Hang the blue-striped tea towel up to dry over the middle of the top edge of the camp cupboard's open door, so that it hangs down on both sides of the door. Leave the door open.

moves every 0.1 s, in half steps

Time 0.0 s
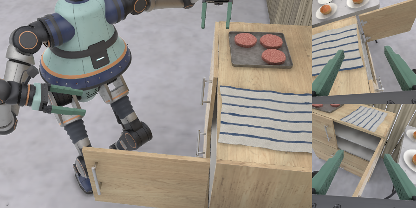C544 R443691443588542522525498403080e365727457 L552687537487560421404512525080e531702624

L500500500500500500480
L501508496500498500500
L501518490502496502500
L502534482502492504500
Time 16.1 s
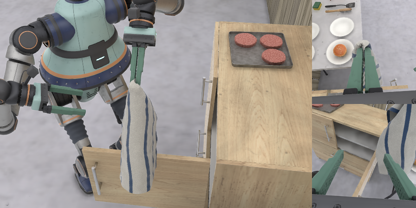C544 R443691443588542522525498403080e365727457 L485655422489564424401499513002e511653525

hold
hold
hold
hold
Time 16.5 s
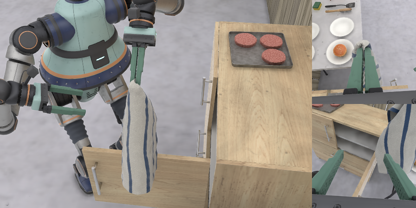C544 R443691443588542522525498403080e365727457 L485655422489564424401499513002e511653525

L500502500
L500514500504500498500
L500530502508500497500
L501554506512500499500
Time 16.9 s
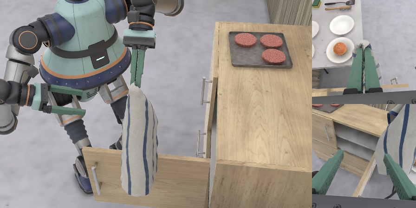C544 R443691443588542522525498403080e365727457 L485659422490567426401500513002e511654525

L501572508516500498500
L501590510520502498500
L500602512524502497500
L502608514526500497500
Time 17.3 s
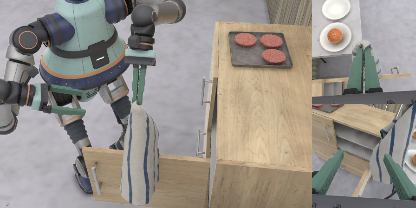C544 R443691443588542522525498403080e365727457 L485678424491577437401500514002e513660524

L502604518526500495500
L505598538526500495500
L507584558526500497500
L512564579526500497500
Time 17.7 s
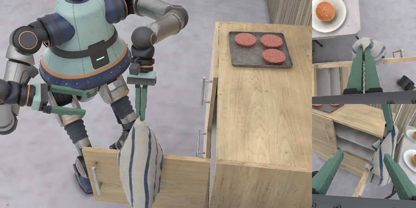C544 R443691443588542522525498403080e365727457 L486699432494588452401500513002e516667524

L514548593524500497500
L514540597518500498500
L514542597514500498500
L512548593
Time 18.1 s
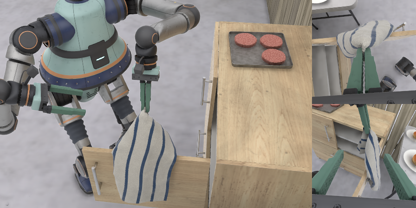C544 R443691443588542522525498403080e365727457 L489709453496593465401501513002e528671533

L511552589
L512562581
L511572571502502500500
L510580561
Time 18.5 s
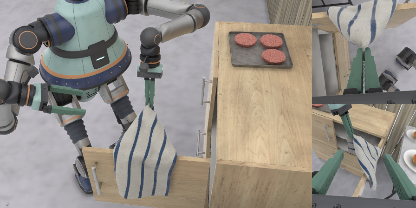C544 R443691443588542522525498403080e365727457 L491723471496594466401501513002e538679546

L508588551
L504596536
L502598520
L502600504498500500500
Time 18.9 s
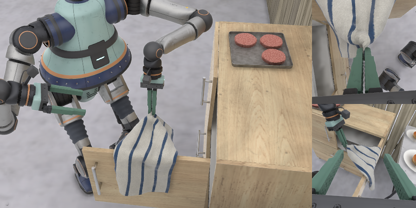C544 R443691443588542522525498403080e365727457 L492743479496594466401501514002e541690554

L500600488
L497600474498500500500
L494596465496500500500
L494588454494500501500
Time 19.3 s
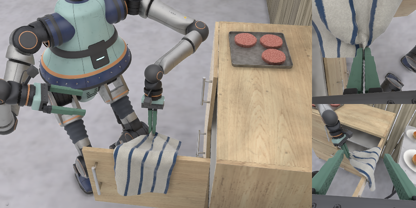C544 R443691443588542522525498403080e365727457 L492765474495593465401500514002e538702552

L495582446494500501500
L493572444494500501500e468532466
L494558452494500499500
L496542464
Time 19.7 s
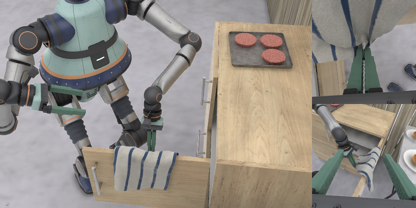C544 R443691443588542522525498403080e365727457 L490780464495592461401500514002e531710545

L497526478498500500500
L499512490
L500502498
hold
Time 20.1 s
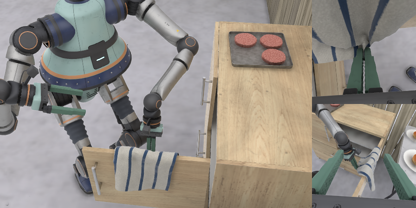C544 R443691443588542522525498403080e365727457 L490785460495592460401501514002e528712543

hold
hold
hold
hold
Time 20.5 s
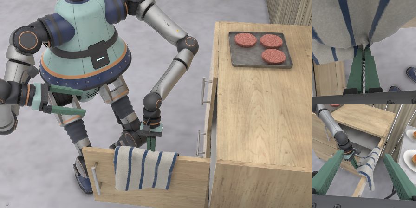C544 R443691443588542522525498403080e365727457 L490785460495592460401501514002e528711543

hold
hold
hold
L500500502500500500522
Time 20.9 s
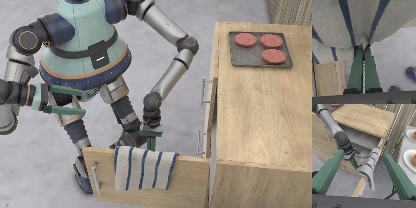C544 R443691443588542522525498403080e365727457 L490785460495592460401501514002e528711543

L500500502500500500540
L500502504500500500536
L501500506500500500540
L501494512500500500534
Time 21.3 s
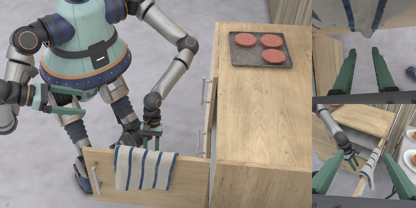C544 R443691443588542522525498403080e365727457 L490785461495592460401501514035e529711544

L505486522
L506474533
L505460544
L506442546
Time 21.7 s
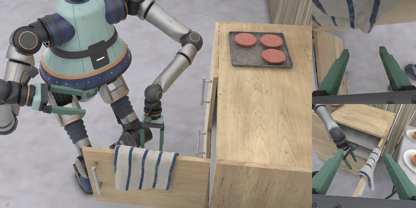C544 R443691443588542522525498403080e365727457 L491779468495591460401501513060e534709550

L507424543
L504414534
L503414524
L502424518e517456510
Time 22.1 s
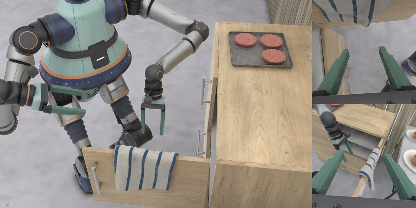C544 R443691443588542522525498403080e365727457 L492762476495591460401501513060e540701556

L501436512
L501454508
L501470506
L500486504
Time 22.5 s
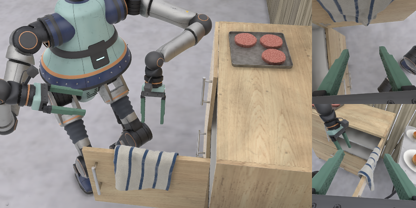C544 R443691443588542522525498403080e365727457 L493751478495592460401501513060e542695557

hold
hold
hold
hold
